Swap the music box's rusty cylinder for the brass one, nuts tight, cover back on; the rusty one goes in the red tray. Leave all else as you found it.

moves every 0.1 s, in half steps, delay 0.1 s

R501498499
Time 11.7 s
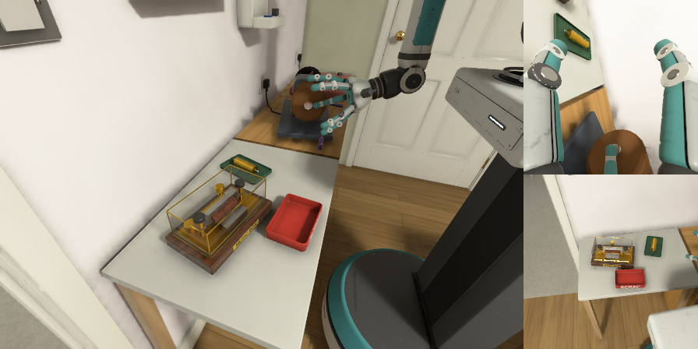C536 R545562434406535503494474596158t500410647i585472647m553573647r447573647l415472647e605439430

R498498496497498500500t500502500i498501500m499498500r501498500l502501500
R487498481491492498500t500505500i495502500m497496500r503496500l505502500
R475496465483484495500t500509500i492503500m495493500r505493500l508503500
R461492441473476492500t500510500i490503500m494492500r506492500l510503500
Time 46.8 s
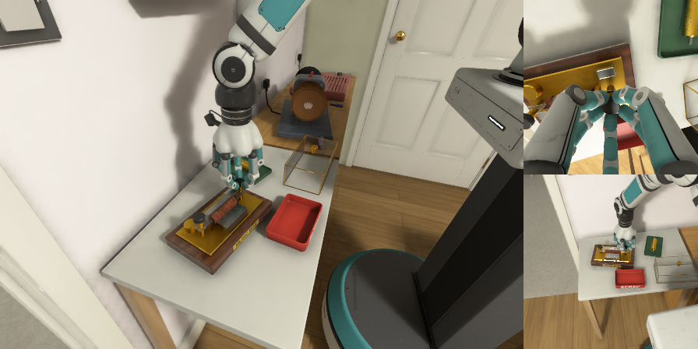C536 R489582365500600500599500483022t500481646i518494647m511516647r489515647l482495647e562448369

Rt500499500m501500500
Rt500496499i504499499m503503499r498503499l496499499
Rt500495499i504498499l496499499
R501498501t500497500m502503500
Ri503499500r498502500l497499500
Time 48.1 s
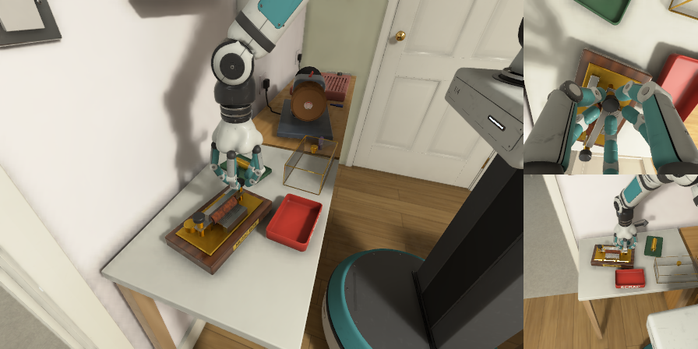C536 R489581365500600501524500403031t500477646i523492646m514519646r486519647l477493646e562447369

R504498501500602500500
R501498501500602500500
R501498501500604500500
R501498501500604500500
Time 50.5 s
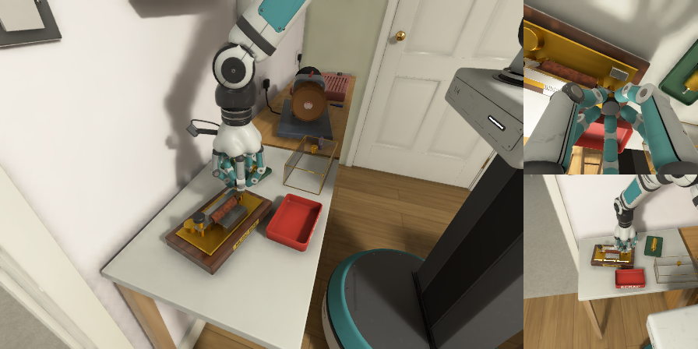C536 R489583365500600500595500532024t500480646i520494647m512517646r488516647l480494646e562448369

Rt500504500i495501500m498496500r503496500l504501500
Rt500499500i495501500m497496500r501499499l504501500
R503498500499500501500t500499500i499500500m497496500r500500499l502500500
Rt500504498i495502497m497497498r504494497l504501498
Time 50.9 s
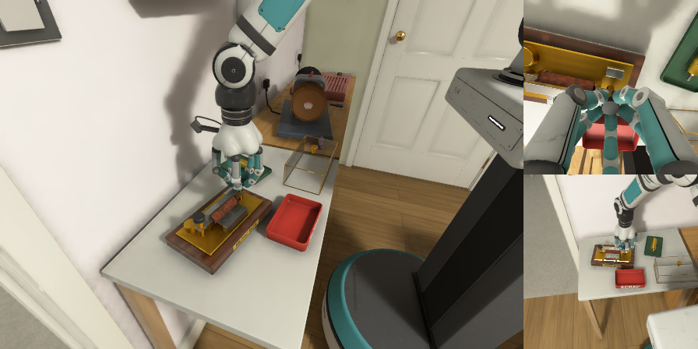C536 R489583365500600500596500528021t500480647i517494648m511514647r489515647l482494647e562448369

R501498501500500500500t500508497i490503494m494493495r507490495l509503495
Rt500510496i487504492m493491493r509488493l512504493
Rt500507497i489503494m494493494r507490494l509503495
Rm494492495r507490494
Rl509503495
Rr508490493
R501496499t500507496i489504494m494492495r508489493l510503495
hold
Rt500508496i488504494m493491494r508488493
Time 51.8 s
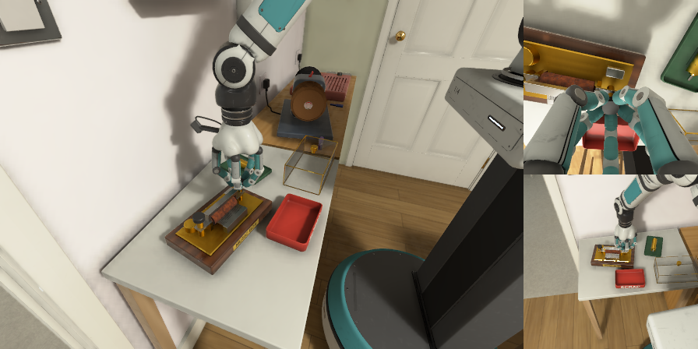C536 R489583365500600500596500528018t500482646i517495647m510514646r490514647l483495646e562448369

Rt500509496i486504493m492490493r509487492l511504494
R501496501500496500500t500509495i486504492r510487491l512504493
R501496501500460500500m492489493
R501496501500418500500
R503496500499398501500
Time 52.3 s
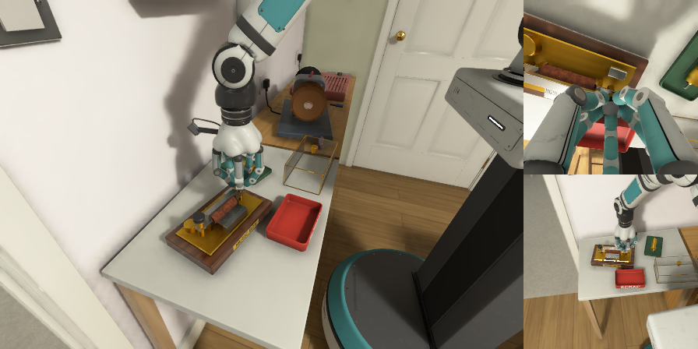C536 R489583365500600500583500555018t500483646i517495647m510514646r491514647l484495646e562448369

R503496500499396501500
R501496501500396500500
R501496499500394500500
R501496499500394500500
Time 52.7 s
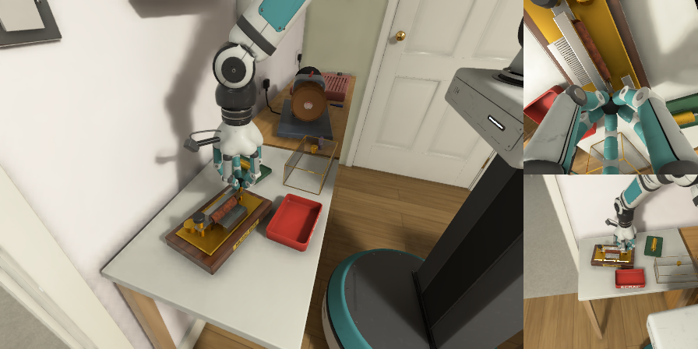C536 R489583365500600500519500598018t500483646i517495647m510514646r491514647l484495646e562448369

R503496500500394500500
R503496500499394499500
R503496500499394499500
R503496500499396501500
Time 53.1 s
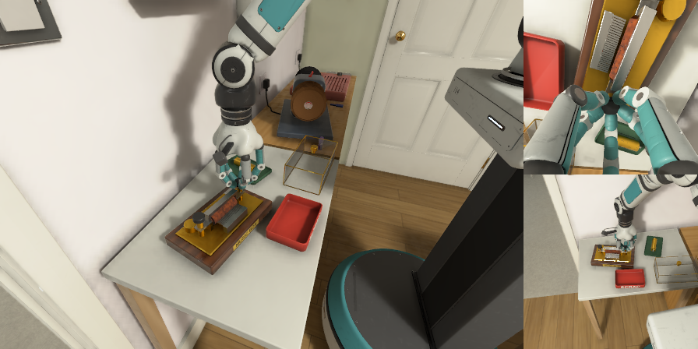C536 R489583365500600500443500582018t500483646i516495647m510514646r491514647l483495646e562448369

R503496500499396501500
R503496500500394500500i487505493r510486490
R503496500500394500500
R503496500500394500500
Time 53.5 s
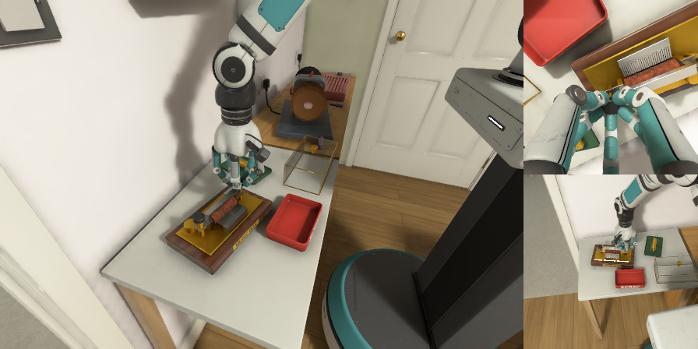C536 R489582365500600500401500517018t500483646i517495647m510513646r491514647l484495646e562448369

R501498501500394500500
R501498501500396500500
R503498500500396500500
R503498500500394500500
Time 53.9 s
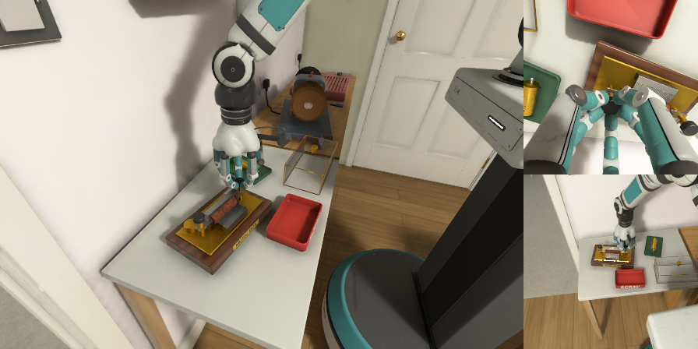C536 R489582365500600500419500442018t500482646i517495647m510513646r491514647l484495646e562448369

R501498501500394500500
R501498501500394500500
R503498503500394500500m492491493r510486490l511503494
R503498503500396500500
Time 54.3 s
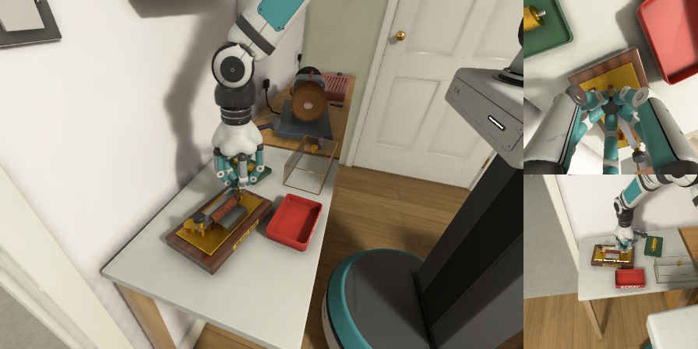C536 R489582365500600500485500401018t500482646i517495647m510513646r491513647l484495646e562448369

R501498501500396500500
R503496500500394500500
R503496500500394500500
R501498501500394500500
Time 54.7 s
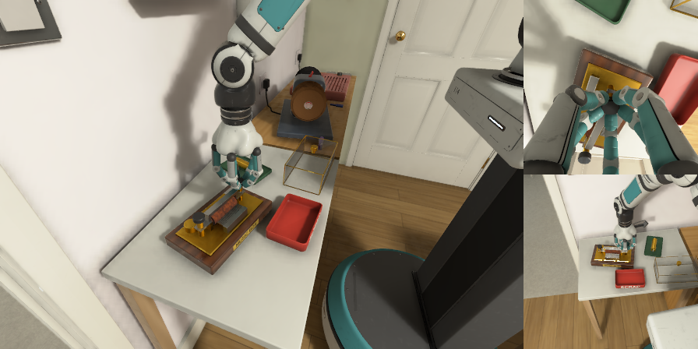C536 R489582365500600500560500420018t500482646i517495647m510513646r491513647l484495646e562448369

R501498501500394500500
R501498501499396501500
R501496501499420501500
R501496501500460500500
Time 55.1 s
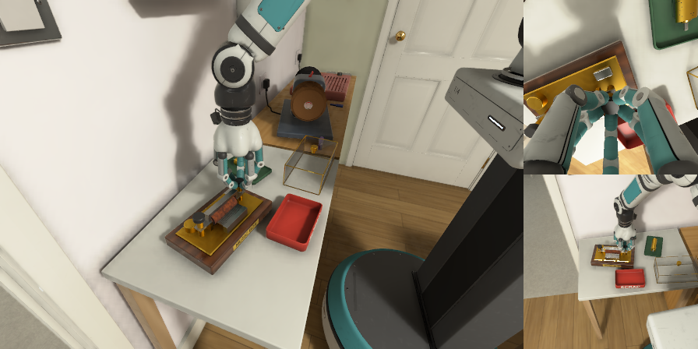C536 R489582365500600500598500480018t500482646i517495647m510513646r491513647l484495646e562448369

hold
hold
R501496501
R501494501m493491494r511486489l510504494
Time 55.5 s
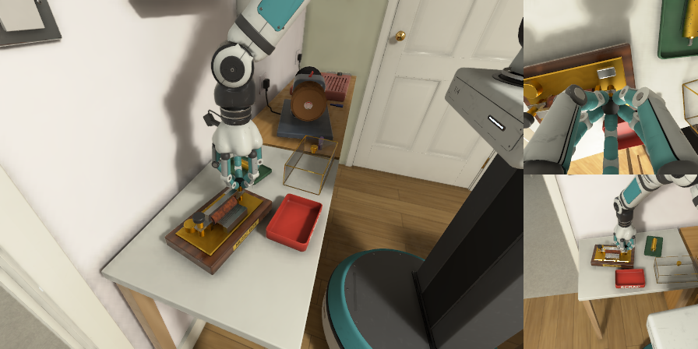C536 R489582365500600500599500484018t500482646i517495647m510513646r491513647l484495646e562448369

hold
hold
hold
R504494501
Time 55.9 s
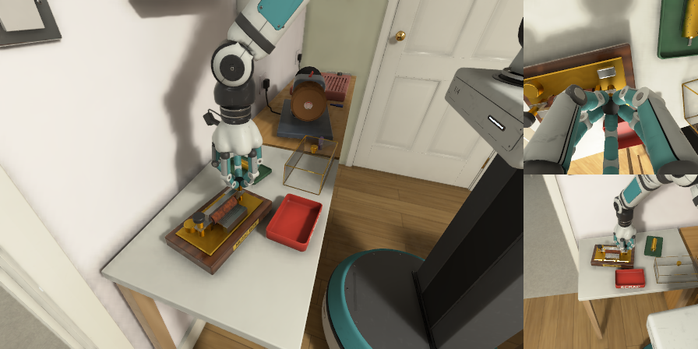C536 R489582365500600500599500484018t500482646i517495647m510513646r491514646l484495646e562448369

hold
R501494501
R501496501
hold
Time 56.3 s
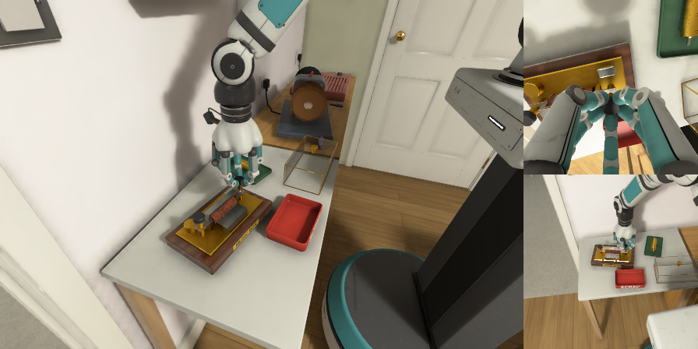C536 R489581365500600500599500484018t500482646i517495647m510513646r491514646l484495646e562447369

hold
R503490500
R500482503499506501500
R492480515499528501500
R483486528500552500500
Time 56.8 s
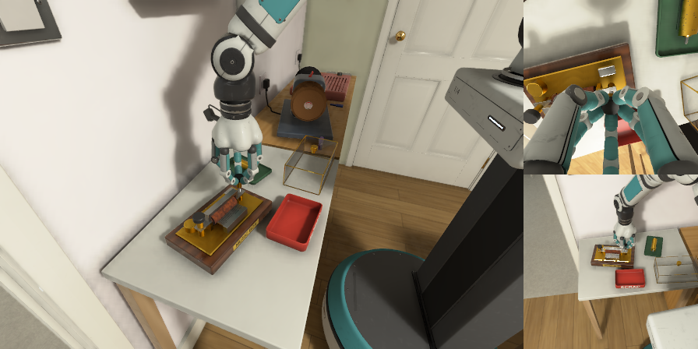C536 R488578366500600500597500475018t500482646i517495647m510513646r491514646l484495646e563446370

R476496533500570500500
R476502533500578500500
R479506530500582500500t501510495m493492495l510503495
R480508528501582501500
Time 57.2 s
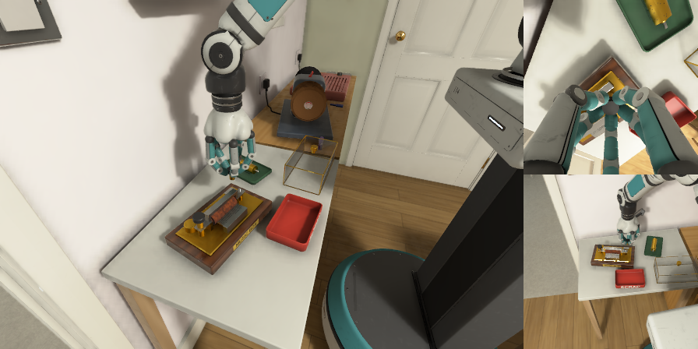C536 R483579373500600500568500427018t500482646i517495647m510513646r491514646l484495646e560450373

R483508528501582501500
R483508525500582500500
R484508524500582500500
R484508524500584500500
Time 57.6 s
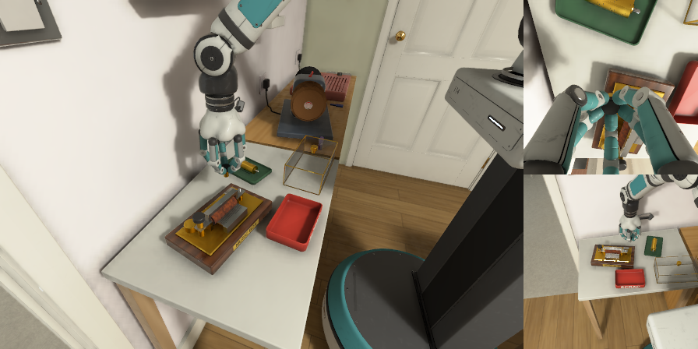C536 R478581378501600500513500401018t500482646i517495647m511514646r491514646l484495646e558454375

R484508524500584500500t501510495i486506492r511485490
R486512522500582500500
R486512522501582501500
R484512524500582503500
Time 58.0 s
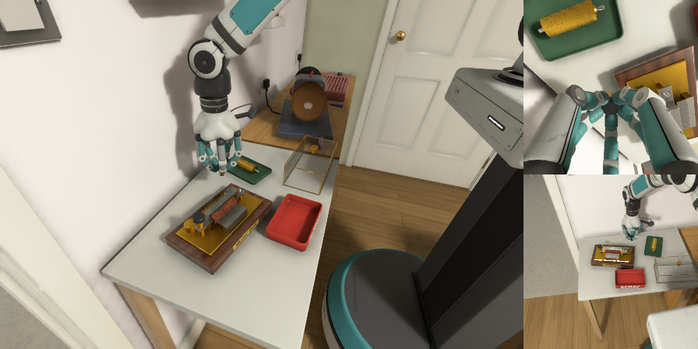C536 R475584383501600500452501412018t500483646i517495647m510514646r491514647l484495646e555459378

R484514524499582501500
R486520522500582500500
R486524522500582500500
R487528521500582500500
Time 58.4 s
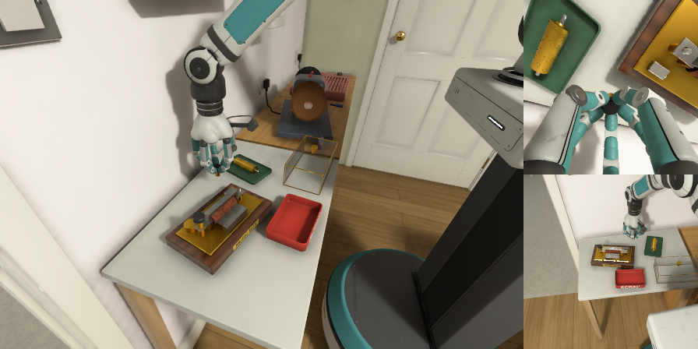C536 R471589388501600500410501456018t500483646i517495647m510514646r491514647l484495646e552465380

R491534516500578500500
R495538512500568503500
R499532507500542503500
R500520503500516500500
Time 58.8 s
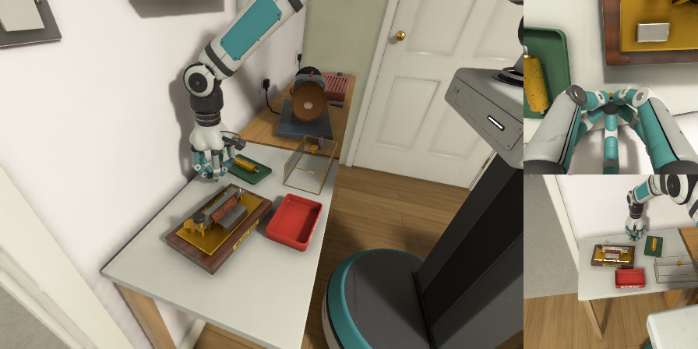C536 R469597390500600500400500503018t500483646i517495647m510514646r491514647l484495646e550472382

R501508501
hold
hold
hold
Rt501508496i489505494m495494496r508488492l507502496
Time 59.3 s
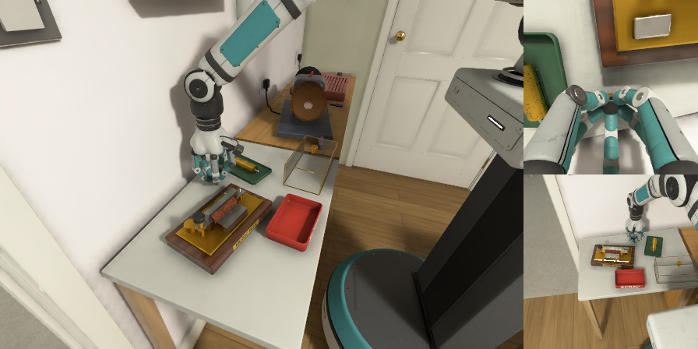C536 R469598391501600500400501504018t500483646i517495647m510514646r491514647l484495646e550473382

Rt500503499i496502498m498498499r503496498l502501499
Rt500499500i501500500m500501500r500501500l499500500
hold
Rt500499500i501500500m501501500r500500499
Rt500499500r500500499l499500500
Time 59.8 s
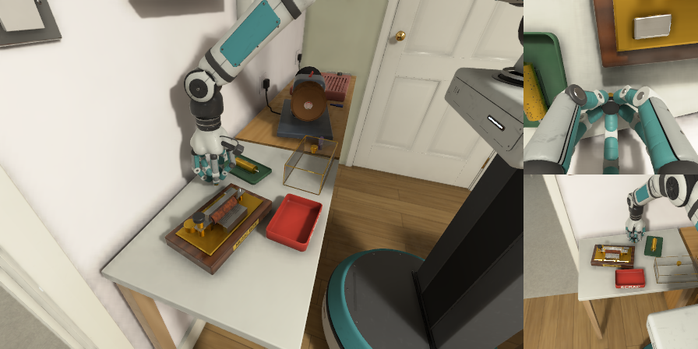C536 R469598391500600500400500504021t500481646i518495647m511515647r490515647l482495646e550473382

Rt500497500i503499500m502502500r498502500l497499500
Rt500494500i507497499m503505500r495506500l494498500
Ri506498499
Ri504498500r497504500
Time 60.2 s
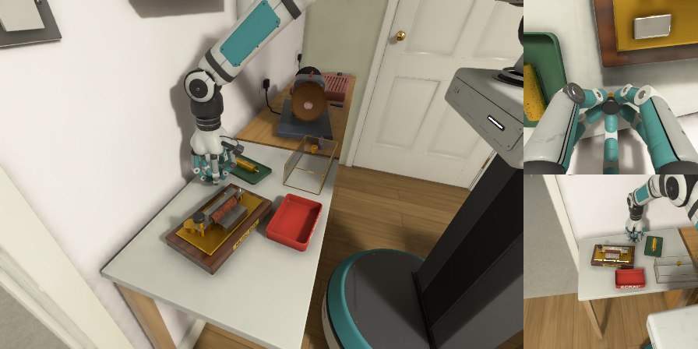C536 R469598391501600500400501504029t500477646i522493647m513518647r487518647l479494646e550473382

hold
hold
R503496500t500499500m501501500l499499500
R503482500500504500500
R503464497500510500500
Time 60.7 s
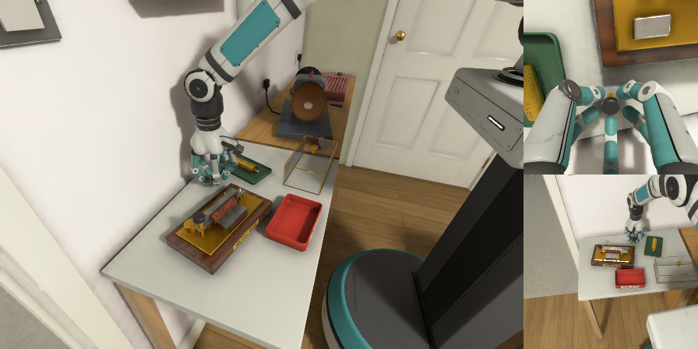C536 R469598390501600500400501504035t500474646i525492647m515521647r485521647l476492646e550472382

R502452480500532500500
R503448460500558500500
R504456447500576500500
R505466443500582500500
